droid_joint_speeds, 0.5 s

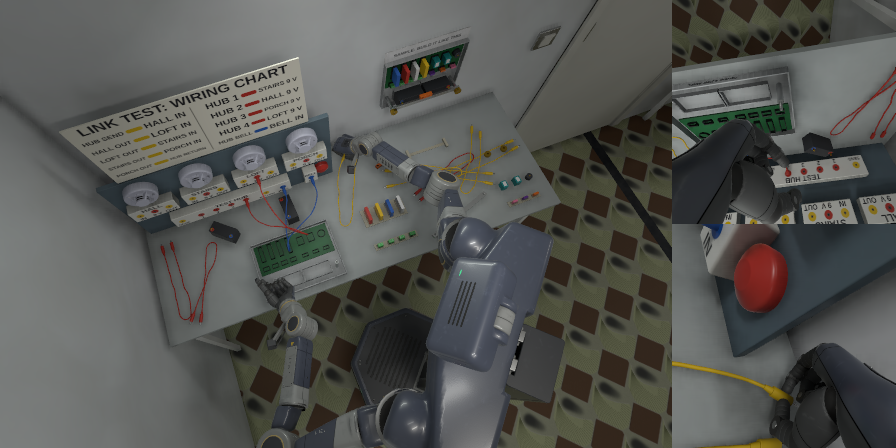R joints 63 57 -73 39 63 -37 -26, 567 -574 19, -1 -18 -98, 100 -8 0, 0, tips 18 36 105, 18 57 108, 7 43 68, -10 40 60, -21 40 55. L joints 36 72 -107 99 19 -42 -94, 584 30 197, 95 -32 -1, 9 24 97, 16, tips 15 -25 125, 15 -68 126, 6 -43 74, -10 -40 66, -22 -39 60. Torso joints 691. Base. Camera 220 192 1474, 17 -32 -93, -91 -40 -3

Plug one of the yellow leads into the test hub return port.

[0.48, 0.16, -0.16, 0.95, -0.25, -0.49, 0.57, 1.00, 0.000, 0.002, 0.000, 0.000, -0.002, -0.001, 0.000, 0.000, -0.008, 0.000, 0.002, -0.005, -0.002, 0.002, -0.007, -0.56, 0.23, 0.08, -0.42, 0.43, 0.28, -0.22, 0.83, 0.000, 0.000, 0.000, 0.000, 0.000, 0.000, 0.000, 0.000, 0.000, 0.000, 0.000, 0.000, 0.000, 0.000, 0.000, -0.001, 0.000, 0.000, 0.000]
